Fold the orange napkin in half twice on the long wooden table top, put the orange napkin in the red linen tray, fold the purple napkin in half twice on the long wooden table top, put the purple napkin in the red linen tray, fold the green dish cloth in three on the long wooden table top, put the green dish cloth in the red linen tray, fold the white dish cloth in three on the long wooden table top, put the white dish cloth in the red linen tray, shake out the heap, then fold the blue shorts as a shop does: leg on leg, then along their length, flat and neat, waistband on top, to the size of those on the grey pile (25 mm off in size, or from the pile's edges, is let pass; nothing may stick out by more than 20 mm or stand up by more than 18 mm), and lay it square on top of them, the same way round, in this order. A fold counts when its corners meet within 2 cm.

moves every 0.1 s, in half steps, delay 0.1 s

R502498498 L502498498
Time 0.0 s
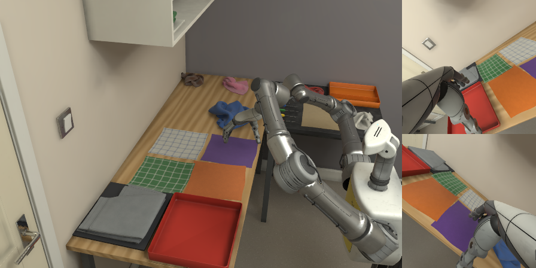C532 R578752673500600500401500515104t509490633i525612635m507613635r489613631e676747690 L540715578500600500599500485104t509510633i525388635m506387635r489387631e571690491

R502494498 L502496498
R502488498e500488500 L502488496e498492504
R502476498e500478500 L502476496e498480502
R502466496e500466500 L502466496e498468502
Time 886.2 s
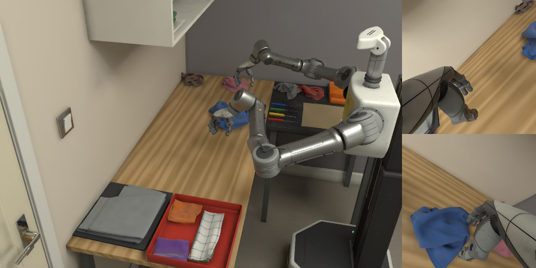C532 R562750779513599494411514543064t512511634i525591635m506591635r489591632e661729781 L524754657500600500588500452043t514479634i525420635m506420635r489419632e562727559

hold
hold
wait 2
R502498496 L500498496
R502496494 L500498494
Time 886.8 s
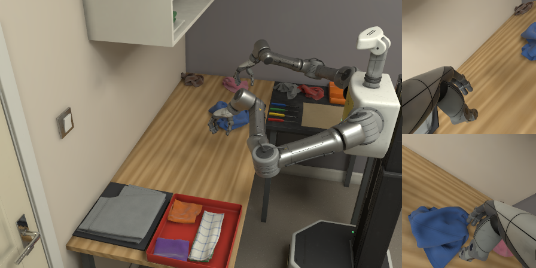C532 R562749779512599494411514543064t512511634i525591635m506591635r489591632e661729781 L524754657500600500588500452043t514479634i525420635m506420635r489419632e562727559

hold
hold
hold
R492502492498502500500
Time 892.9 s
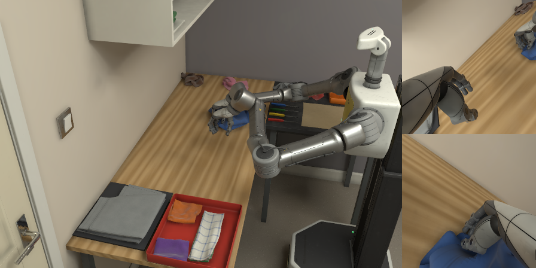C532 R525796755500600500409500541012t515529635i525557636m506557636r489554632e636753759 L524754657500600500588500452043t514479634i525420635m506420635r489419632e562728559

Rt502514497i499495498m500497498
Rt504530491i497488494m499494496
Rt506544481i495482490m499490493
Rt505542479i495481489m499488493
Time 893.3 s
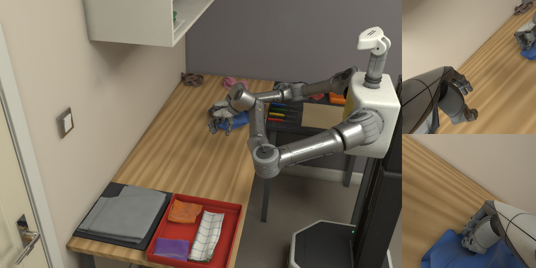C532 R525797755500600500409500541000t516537633i525550634m506554635r489552632e636753759 L524754657500600500588500452043t514479634i525420635m506420635r489419632e562728559

Rt505538480
Rt504534481i495480489m500487493
Rt504534481
Rt504534481i494477488m500487493
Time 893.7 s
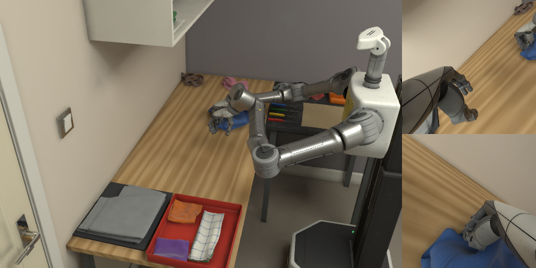C532 R525797755500600500409500541000t518545631i524552635m504553634r489552631e636754759 L524754657500600500588500452043t514479634i525420635m506420635r489419632e562727559

Rt504533481
Rt504533481m501487493
Rt504534481i492475487m497485493
Rt504534480
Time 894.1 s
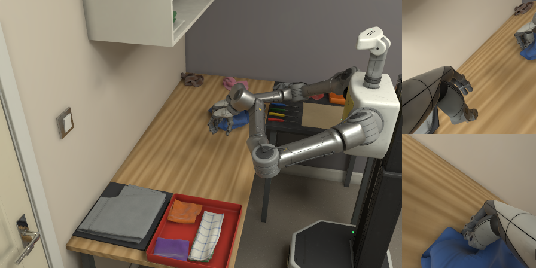C532 R525798755500600500409500541000t518546631i525552635m506553635r489552631e637754759 L524754657500600500588500452043t514479634i525420635m506420635r489419632e562727559

Rt504535481m499485492
Rt505536480i492477487
Rt505536479
Rt505536479
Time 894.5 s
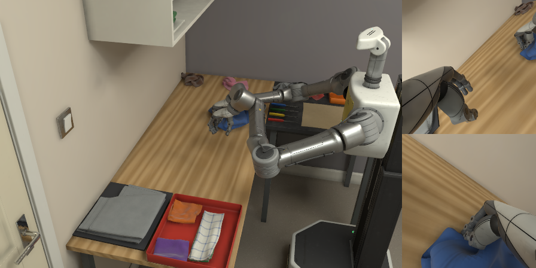C532 R525797755500600500409500541000t518546632i526551635m506553636r489551631e637754759 L524754657500600500588500452043t514479634i525420635m506420635r489419632e562727559

Rt505536479
Rt505536479
Rt505536479
Rt505536479
Rt505536479
Rt505536479
Rt505536479
Rt505536479
Rt505536479
R502498498t505536479
R502492498t505536479
R502486496t505536479
R500476496t505536479
R500470494t505536479
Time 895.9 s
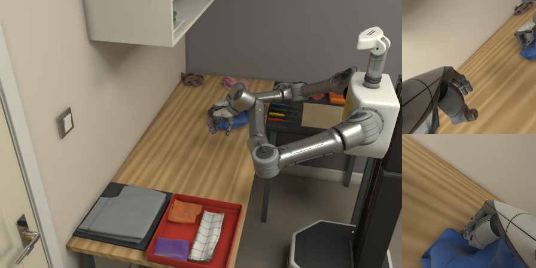C532 R525795754500600500409500541000t518546632i526551635m506553636r489551631e636753759 L524754657500600500588500452043t514479634i525420635m506420635r489419632e562728559

R500464494t505536479
R500462494t505536479
R498462494t505536479
R500466494t505536479
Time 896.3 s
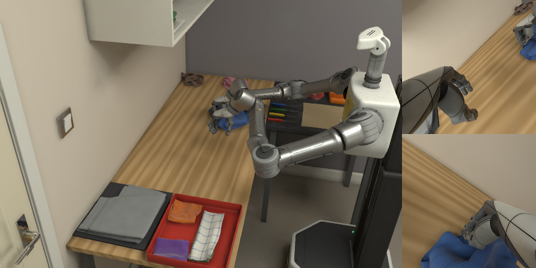C532 R525788754500600500409500541000t518546632i526551635m506553636r489551631e635750760 L524754657500600500588500452043t514479634i525420635m506420635r489419632e562727559

R500472494t505536479
R500480496t505536479
Rt505536479
R502494498t505536479
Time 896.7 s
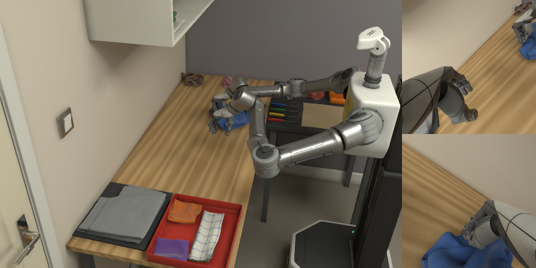C532 R524784753500600500409500541000t518546632i526551635m506553636r489551631e634749761 L524754657500600500588500452043t514479634i525420635m506420635r489419632e562727559

Rt505536479
Rt505536479
Rt505536479
R502496496t504533482i493479489m499487492r500502500
R504492494500504500500t500514493i498496497m500503497r500514502
R508488490500508498500t496484502i501519502m501522500r500525502
R512484488498512498500t494466502i501535501m501536501r500535500
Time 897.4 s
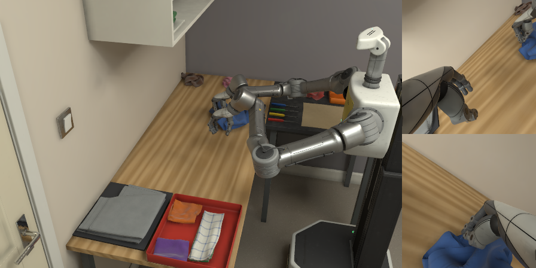C532 R525784753500600500410500543000t518548631i526555636m506556636r489560633e634749761 L524754657500600500588500452043t514479634i525420635m506420635r489419632e562727559

R514482484498516498500t494462503i500528501m500529500r500523498
R518484482498520498500t497479501i498519499r500513498
R518484482500522498500t499494500
R518486484500522496500
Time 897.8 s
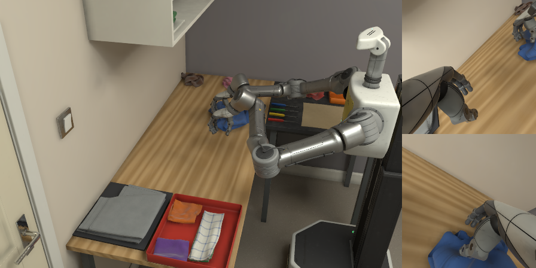C532 R528781750501600498416502554059t512512634i525586636m506588635r489588631e633750759 L524754657500600500588500452043t514479634i525420635m506420635r489419632e562727559

R516488486498520496500
R516492486498520496500t500501500
R518496486498520496500
R518496488498522496500
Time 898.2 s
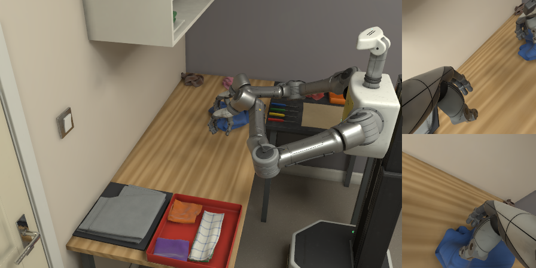C532 R531779747503600497425504566059t512513634i525588636m506589635r489589631e631751757 L524754657500600500588500452043t514479634i525420635m506420635r489419632e562727559

R518500488498522498500
R516502488500520498500e490504488
R516504490500520498500
R516506490498522498500
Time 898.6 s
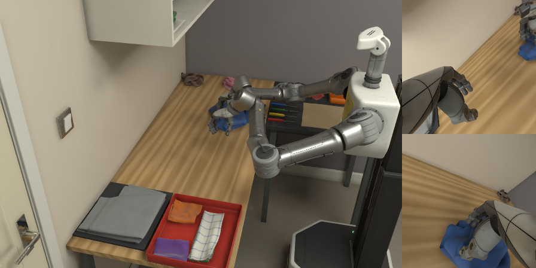C532 R535779745503600495437506577059t512513634i525588636m506589635r489589631e630753755 L524754657500600500588500452043t514479634i525420635m506420635r489419632e562727559

R516510490498520498500
R514510492498518498500
R512510494500516498500
R510508496500512498500
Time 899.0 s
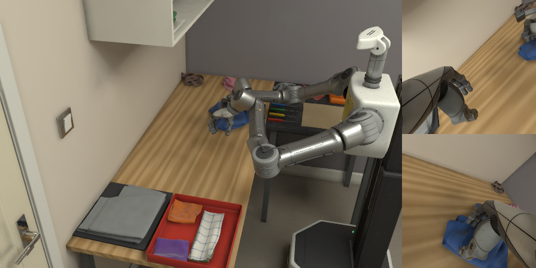C532 R537782743503600493449508585059t512513634i525588636m506589635r489589631e630756752 L524754657500600500588500452043t514479634i525420635m506420635r489419632e562727559

R508506496500508498500
hold
R502500498500502500500
R502498498
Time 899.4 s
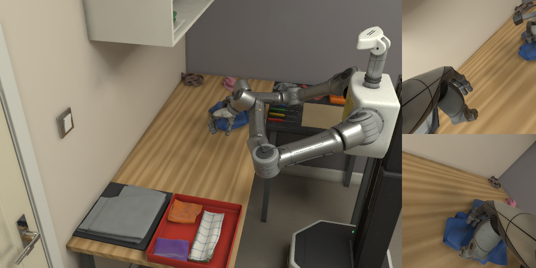C532 R538783742504600492453509588059t512513634i525588636m506589635r489589631e630757751 L524754657500600500588500452043t514479634i525420635m506420635r489419632e562727559

hold
hold
R502504498
R502510498
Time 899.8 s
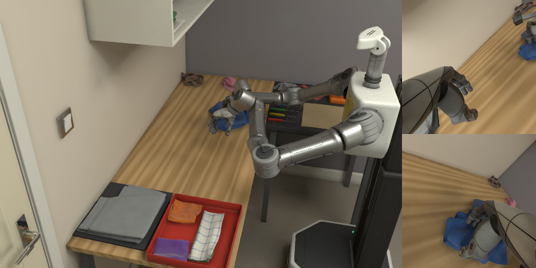C532 R538783742504600492453509588059t512513634i525588636m506589635r489589631e630757751 L524754657500600500588500452043t514479634i525420635m506420635r489419632e562727559

R502516498
R500518498502500502500
R500522498
R502524498502500500500
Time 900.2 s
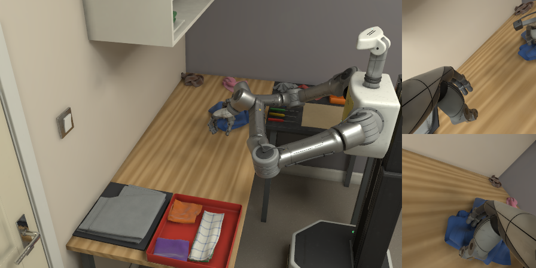C532 R538788742503600493453508588059t512513634i525588636m506589635r489589631e631759750 L524754657500600500588500452043t514479634i525420635m506420635r489419632e562727559

R500526498502500502500
R500526498502500502500
R502524498
R502520498502500502500m500499500e500502500
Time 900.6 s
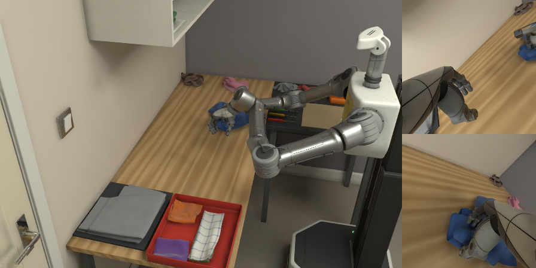C532 R538793742503600495453506588059t512513634i525588636m506589635r489589631e632761749 L524754657500600500588500452043t514479634i525420635m506420635r489419632e562727559

R502516498
R502510498
R502508498i500501500
hold
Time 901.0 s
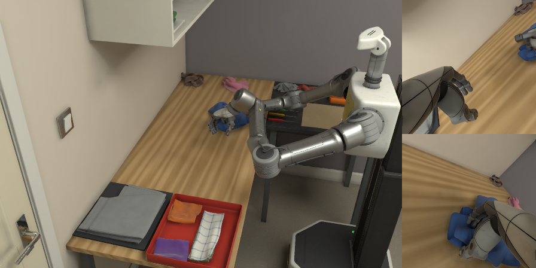C532 R538795742502600496453504588058t512513634i525588636m506588635r489589631e632761750 L524754657500600500588500452043t514479634i525420635m506420635r489419632e562727559

hold
Rt500503500i500497500m500498501r500497500
Rt501505500i500495500m500496501r500495500
Ri500495500m500496501
Rt501505500i500495500m500495500r500495500
R502506498t501504500i500494500m500495500r500495500
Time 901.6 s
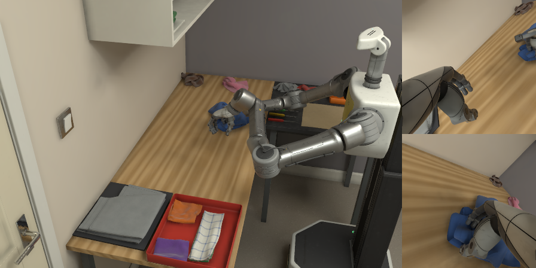C532 R538795742502600496453504588049t513518634i525582636m506584635r489584631e632761750 L524754657500600500588500452043t514479634i525420635m506420635r489419632e562728559

Rt501504500i500494500m500495500
Rt501504500i500494500m500496501r500495500
Rt501504500i500494500m500496501
Rt501505500i500493500m500495501r500496500
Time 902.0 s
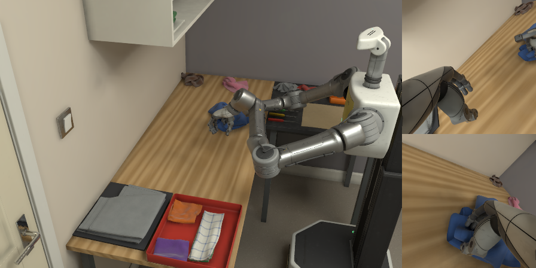C532 R538795742502600496453504588039t514523634i525576636m506580635r489580631e632761750 L524754657500600500588500452043t514479634i525420635m506420635r489419632e562728559

Rt501505500i500493500m500495500r500496500
Rt501505500i500493500m500494500r500496500
Rt501505500i500493500m500494500r500496500
Rt501505500i500493500m500495500r500496500
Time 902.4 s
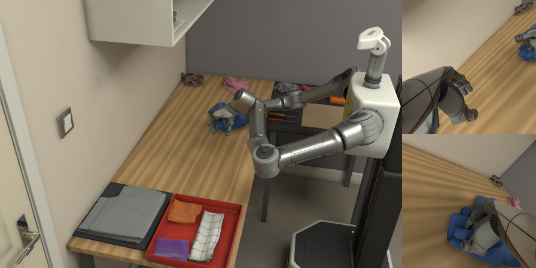C532 R538795742502600496453504588026t515528635i525567636m506574636r489576631e632761750 L524754657500600500588500452043t514479634i525420635m506420635r489419632e562728559

Rt501505500i500493500m500495500r500496500
Rt501505500i500492499m500494500r500496500
Rt501505500i500492499r500496500
Rt501506500i500493500m500494500r500496500
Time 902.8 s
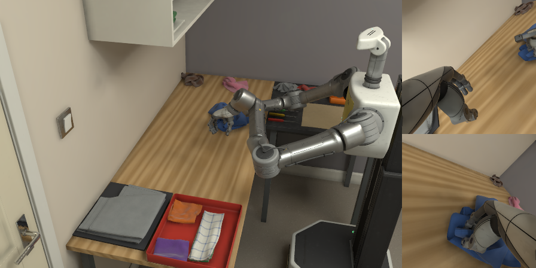C532 R538795742502600496453505588014t516534635i525559636m506568636r489572631e632761750 L524754657500600500588500452043t514479634i525420635m506420635r489419632e562728559

Rt501506500i500494500m500494500r500496500
Rt501506500i500494499m500494500r500496500
Rt501507499m500494499r500496500
Rt501505499m500493499r500496500
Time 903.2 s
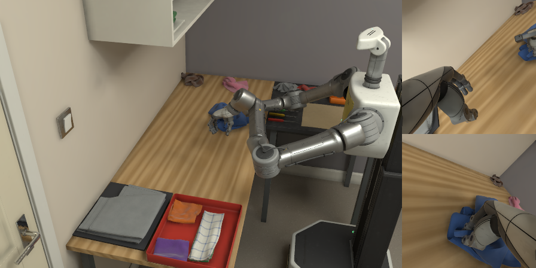C532 R538795742502600496453505588006t516536636i526555636m506563636r489567631e632761750 L524754657500600500588500452043t514479634i525420635m506420635r489419632e562728559

Rt501504499i499497499m500494499r500496500
Rm500494499r500495500
Rt501504499m500493499r500495500
Ri499498499r500495500
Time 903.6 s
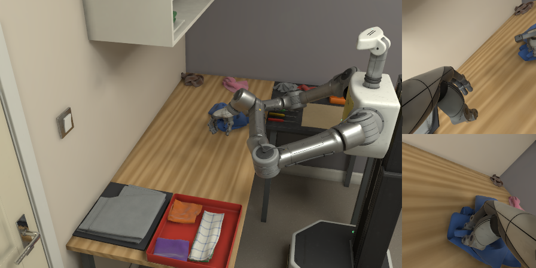C532 R538795742502600496453505588005t516536636i526555636m507558636r489563631e632761749 L524754657500600500588500452043t514479634i525420635m506420635r489419632e562728559

Rm500493499r500495500
Rt501511497i498496498m500497498r500493500
Rt503528490i496486494m499493495r500491500
Rt506542480i494478490m499488493r500492499
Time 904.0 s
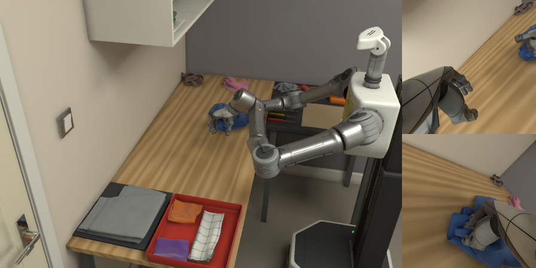C532 R538796742502600496453505588003t516537635i525555636m507557636r489557633e632761750 L524754657500600500588500452043t514479634i525420635m506420635r489419632e562728559

Rt507548474i493473487m498485492
Rt507547474r501491496
Rt507548474
Rt507548474
